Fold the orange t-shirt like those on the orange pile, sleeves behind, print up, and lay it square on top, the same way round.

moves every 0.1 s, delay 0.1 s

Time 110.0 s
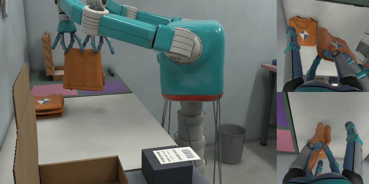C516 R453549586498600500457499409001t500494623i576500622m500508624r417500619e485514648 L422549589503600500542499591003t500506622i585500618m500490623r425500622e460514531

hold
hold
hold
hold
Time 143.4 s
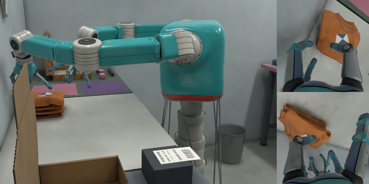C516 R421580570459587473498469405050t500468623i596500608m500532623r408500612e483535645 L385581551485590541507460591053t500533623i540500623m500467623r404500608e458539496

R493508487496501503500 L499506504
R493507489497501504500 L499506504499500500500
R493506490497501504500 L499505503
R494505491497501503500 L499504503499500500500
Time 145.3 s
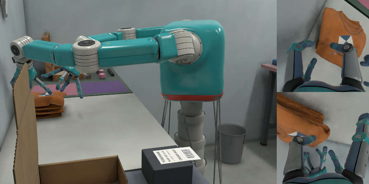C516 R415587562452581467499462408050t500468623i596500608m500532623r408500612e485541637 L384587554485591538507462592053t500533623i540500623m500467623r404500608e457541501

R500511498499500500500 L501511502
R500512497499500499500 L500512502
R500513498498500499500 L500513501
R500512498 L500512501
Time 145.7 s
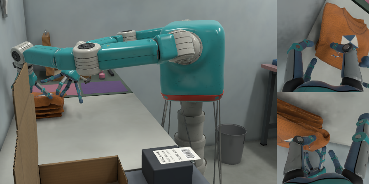C516 R414592561452581466498460408050t500468623i596500608m500532623r408500612e485544635 L384593554485591539507462592053t500533623i540500623m500467623r404500608e457543502

R500511498 L500511501
R500509498499500500500 L500510501
R500508499 L500508500
hold
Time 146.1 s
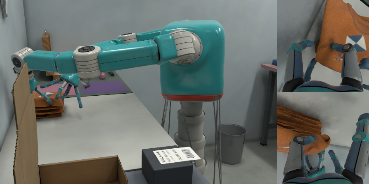C516 R414597561452580465498459409049t500470622i596500608m500532623r408500612e486547634 L383598555485591539507462592053t500533623i540500623m500467623r404500608e457546504

R501503498t500497502
Rt500495502 L500499500
hold
Rt500494502
Rt500493502
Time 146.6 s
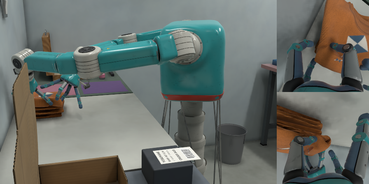C516 R414597561452581465498459409047t500471622i596500608m500532623r408500612e486548634 L383599555485591538507462592053t500533623i540500623m500467623r404500608e457547504

Rt500493503
Rt500492503 L500499500
hold
Rt500492502
Rt500492502
L500499499
R500503499t500503501m500496500
R500501499t500504500
R500500499t500504500
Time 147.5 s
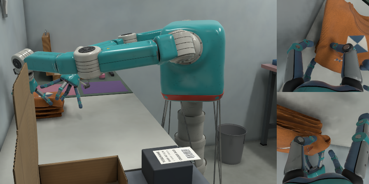C516 R414597561452581465498459409045t500472623i596500608m500531623r408500612e486547634 L383599555485591539507462592053t500533623i540500623m500467623r404500608e457547504

Rt500504500m500496500
Rt500504501m500496501
R501500499
Rt500504500m500496500
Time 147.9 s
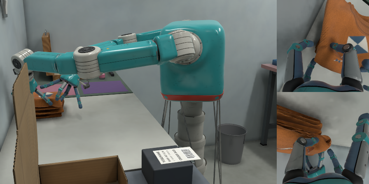C516 R413597561452581465498459409036t500477623i596500608m500526623r408500612e486548634 L383599555485591539507462592053t500533623i540500623m500467623r404500608e457547504

R501500500t500505500m500494500
Rt500505500m500494500
R500500500m500495500
R500500500t500504500m500494499
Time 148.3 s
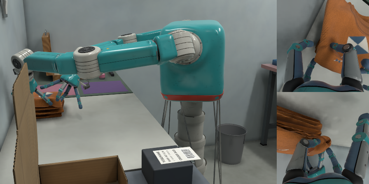C516 R414598561453581465498459409024t500483623i596500608m500521624r408500612e486548634 L383599555485591539507462592053t500533623i540500623m500467623r404500608e457547504

R501500500t500504500m500494499
R501500500t500504501m500494500
R500500500t500504500
Rt500504500m500495500
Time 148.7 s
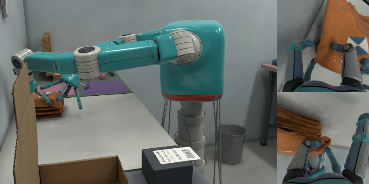C516 R413598561453581465498459409014t500488623i596500608m500515623r408500612e486548634 L383599555485591539507462592053t500533623i540500623m500467623r404500608e457547504

R501500500t500505500m500494500
R501500500m500494499
R500500500t500505500m500494499
Rt500505500m500494499
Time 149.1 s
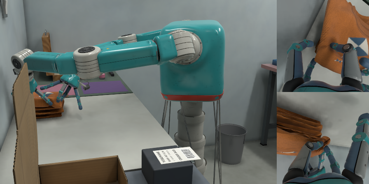C516 R413599561453581465498459409004t500493623i596500608m500510624r408500612e486549634 L383599555485591539507462592053t500533623i540500623m500467623r404500608e457547504

R501500500t500505500m500494500
Rt500506499m500493499
Rt500507499m500490501
Rt500509495i499500501m500485493
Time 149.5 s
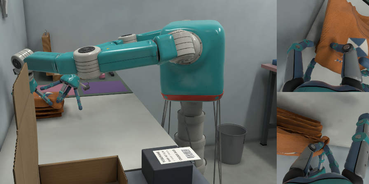C516 R413599561453581464498459409001t500496625i596500608m500510626r408500612e487549634 L383599555485591539507462592053t500533623i540500623m500467623r404500608e457547504

Rt500520487i496500504m500469478r499500499
Rt500530476i495500504m500456459r501500501
Rt500531474i495500504m500453455r504500503
Ri495500504m500453456r504500503
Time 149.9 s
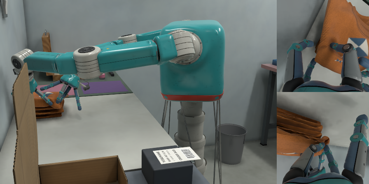C516 R413599561453581464498459409000t500498624i593500612m500510627r409500613e487549634 L383599555485591539507462592053t500533623i540500623m500467623r404500608e457547504

Ri495500504r504500503
Ri495500504r505500503
Ri494500504
hold
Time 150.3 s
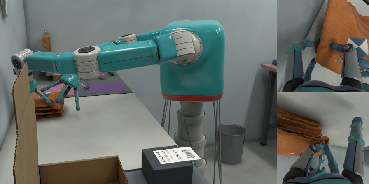C516 R413599561453581464498459409000t500499624i587500616m500510627r415500617e487549634 L383599555485591539507462592053t500533623i540500623m500467623r404500608e457547504

Rr504500502
Ri497500502r505500503 Lt500491500m500508500
Ri496500502 Lt500491504m500507502
Rr504500502 Lt500486501m500510500
Ri498500501r502500501 Lt500483498m500511499
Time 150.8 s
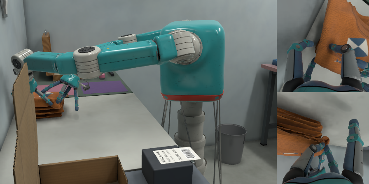C516 R413599561453581464498459409000t500499624i582500619m500510627r420500620e487549634 L383599555485591539507462592043t500527624i540500623m500471624r404500608e457547504

Ri498500501 Lt500479494m500513497
Ri497500501r501500500 Lt500480492m500512496
Lt500483492m500512496
Rr501500500 Lm500512496
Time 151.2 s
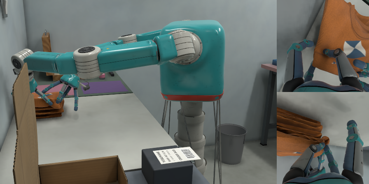C516 R413599561453581464498459409000t500499624i579500621m500510627r422500621e487549634 L383599555485591539507462592010t500507621i540500623m500483622r404500608e457547504

Ri498500501r502500501
L501499500m500512496
Lm500513495
Lm500513494
Lm500513494
Lm500514493
hold
L501498500
R501496500 L501496501
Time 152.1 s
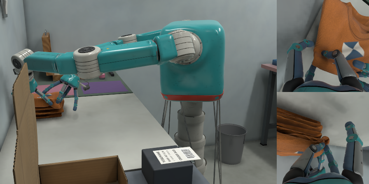C516 R413599561453581464498459409000t500499624i575500622m500510627r425500622e487549634 L383599555485591539507462592004t500504620i540500623m500486623r404500608e457547504

R501493501 L501493501
R500490502501500500500 L501490502
R500489503e498490503 L501489502501500500500
R501488503501500500500e497489503 L501488502501500501500
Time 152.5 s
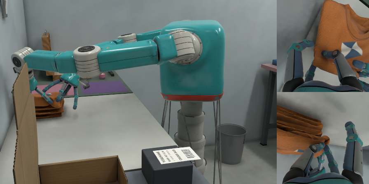C516 R413598561453581465498459409000t500499624i575500622m500510627r425500622e486548634 L383598555485591538507462592004t500504620i540500623m500486623r404500608e457546504

R501487503502500500500e499492503 L501487502501499501500
R501486502 L501486502501499501500
R501485503501500500500 L501485503501500501500
R501485504502500500500 L500485504501500501500
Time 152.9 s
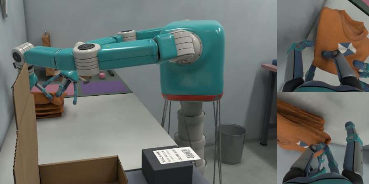C516 R413592563453581466498461408000t500499624i575500622m500510627r425500622e485544635 L383592556484590540506461592004t500504620i540500623m500486623r404500608e457544503

R501485503502500500500 L500484504
R501485503502500500500 L501485503501500501500
R501485503 L501485502502500501500
R501486503501500500500 L501486502
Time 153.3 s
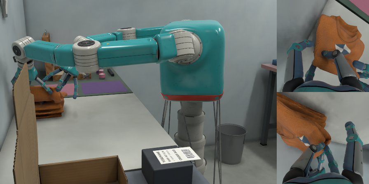C516 R413586564453582469498463407000t500499624i575500622m500510627r425500622e485540636 L383586558483590541507460591004t500504620i540500623m500486623r404500608e457541503

R501487503502499500500 L501486502
R501488503 L501488503501500501500
R501489502501500500500 L501489502
R500490501 L501490501
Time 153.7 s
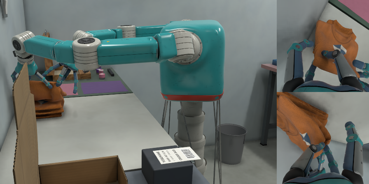C516 R413581565453583470499465406000t500499624i575500622m500510627r425500622e484537637 L383581559482589542507459591004t500504620i540500623m500486623r404500608e457539502

R500491501501500500500 L501491502
hold
hold
R501499500
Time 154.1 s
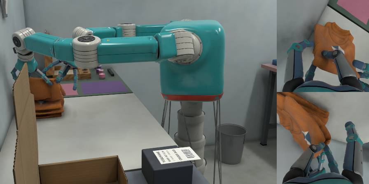C516 R413578566453584471498466406000t500498624i575500622m500510627r425500622e484535637 L383578560482589543507458590004t500504620i540500623m500486623r404500608e457538503

hold
L501498500
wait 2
R500494503501500500500 L499493502501499500500
R498489505 L498488505
R497486507501500500500 L498486507501500501500
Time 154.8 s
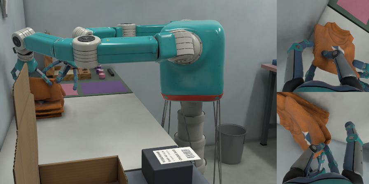C516 R413577567454584471498467406000t500498624i575500622m500510627r425500622e484535637 L383577560481588543507458590004t500504620i540500623m500486623r404500608e457537503

R497485508502500500500 L498486507
R497484508502500500500 L497485507501500501500
R498484508502500500500 L498484508502500500500
R498484508502500500500 L498483509502500500500
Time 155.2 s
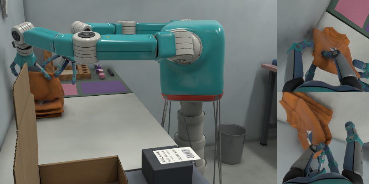C516 R411572570454584473498469405000t500498624i575500622m500510627r425500622e484531638 L381572563481588544507456590004t500504620i540500623m500486623r404500608e456534507

R498483508502500500500 L498483509502500501500
R498483509502500500500 L499482509
R499483510502500500500 L499482509501500500500
R500483510503500500500 L500483510502500500500
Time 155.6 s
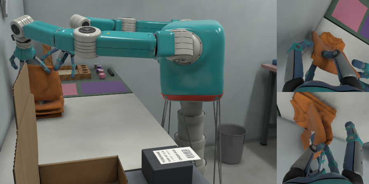C516 R410565574454585475498471404000t500498624i575500622m500510627r425500622e484528639 L380565567480586546507454589004t500504621i540500623m500486622r404500608e456530512

R500483509503500500500 L501483510502500501500
R501483509503500500500 L501483508502500501500
R502483509503500500500 L502484508502500501500
R503485509503500500500e501489504 L503485509502500501500
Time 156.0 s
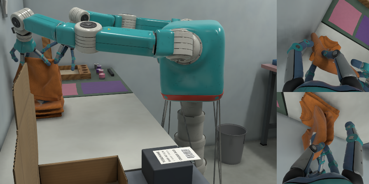C516 R410558578454586479498475403000t500498624i575500622m500510627r425500622e484523640 L380558571480585549508452587004t500504621i540500623m500486622r404500608e456527517

R503486507503500500500e502489504 L503486507502500501500
R505487506503500500500e502492505 L505487507502500500500
R506489506503500500500e502493506 L506488506502500500500
R508491504 L507489505
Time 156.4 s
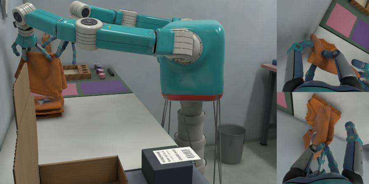C516 R411552582454587483498480402000t500498624i575500622m500509627r425500622e485519642 L381553575479583551508449586004t500504621i540500623m500487622r404500608e456524518

R509493503502499499500t500527477 L508492503500500500500
R512492506502500498500m500452455 L512493506498500499500
R517492507501500498500 L517491508497500498500
R521494506501499498500 L519492508497500498500
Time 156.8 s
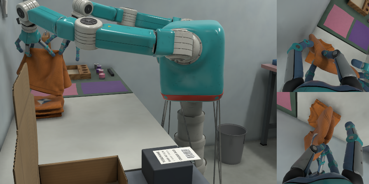C516 R415549585455588486498483401000t500502622i575500622m500511628r425500622e485516646 L385549578480584551508450586004t500504621i540500623m500487622r404500608e456523515

R521494509502500499500 L521494508497501499500
R524494511502500499500 L524493510497501499500
R525494510502500498500 L525493510497500498500
R525495509 L525495510497500498500
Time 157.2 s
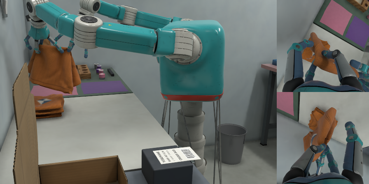C516 R424547588457590487498485401000t500502622i575500622m500511628r425500622e485514654 L394547581482587547508454588004t500504621i540500623m500487622r404500608e457522511

R525496510501500498500 L525496510497501498500e501501496
R524497509502500498500 L524496509497501498500e500500499
R522497508502500498500 L522497508497500499500e500498499
R521498507 L521498507497500499500e500499499
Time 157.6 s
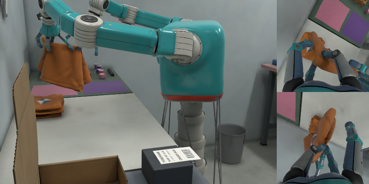C516 R435546593460591490497488401000t500502622i575500622m500511628r425500622e487513661 L405546585484589542507458591004t500504621i540500623m500487622r404500608e457521510

R521501507501500498500 L520500507497501498500
R520503506502500498500 L520502507498501498500
R519503506502500498500 L520503506498500498500
R519503505 L519504505498500498500
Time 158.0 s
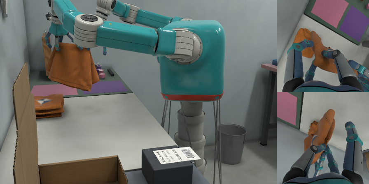C516 R443546595462592491497490401000t500503622i575500622m500511628r425500622e487513666 L413546588486591539507462592004t500504621i540500623m500486622r404500608e457521509

R519504505501500499500 L518504505498501499500
R518506505502500498500 L518505505498501499500
R518506504e502499507 L517506504498500498500
R517507504501500499500 L517507504498500498500
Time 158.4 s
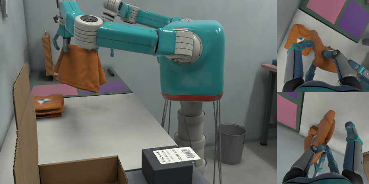C516 R451549598464593494497492400000t500503622i575500622m500511628r425500622e488513670 L421549591488593536506465593004t500504620i540500623m500486622r404500608e457522509

R516507504501499499500 L517507504498501499500
R516508503501500498500 L516507503498501499500
R515507503 L515507503498500499500
R514507503501500499500 L514507503498500499500
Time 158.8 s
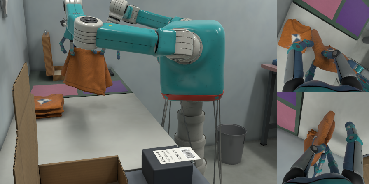C516 R458553599465594495497493400000t500503622i575500622m500511628r425500622e489514672 L428553592491594533506468594004t500504620i540500623m500486623r404500608e457523509

R514507503 L513507503498500499500
R513507502501500499500 L513507502
R512507502 L512507502499500499500
R511506501501500499500 L511506502499500499500
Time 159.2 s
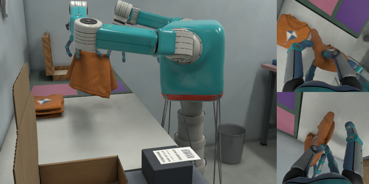C516 R464557601466594496497494400000t500503622i575500622m500511628r425500622e489515674 L434557593492595530506470595004t500504620i540500623m500486623r404500608e456524509

R510506501 L510505502499501499500
R506503500
hold
L501498500
